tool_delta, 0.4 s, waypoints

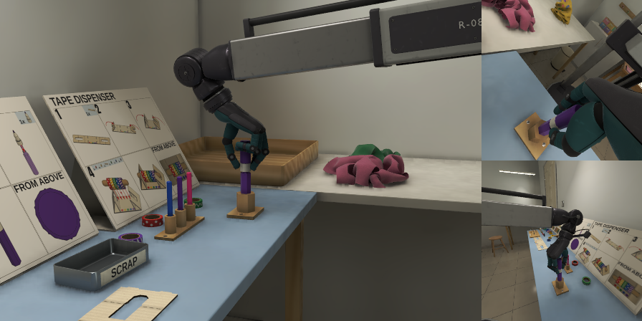R 9 204 1118, -4 100 2, 100 4 0, 21, tips 15 29 121, 24 66 123, 6 65 123, -9 31 78, -18 32 70. Base. Camera 1117, 0 17 98, 100 1 0

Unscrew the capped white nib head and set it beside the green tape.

R500500500500500500495t501504499i499496500m500496499r500500499l500500500 B500500500
